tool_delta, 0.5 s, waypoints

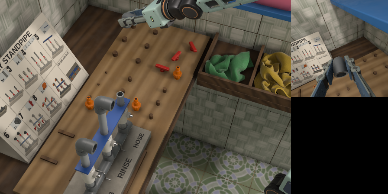R -58 849 1011, -67 58 46, 57 1 82, 32. Base. Camera 1156, 0 78 63, 100 0 0

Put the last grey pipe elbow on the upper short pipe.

R530499479500500500468
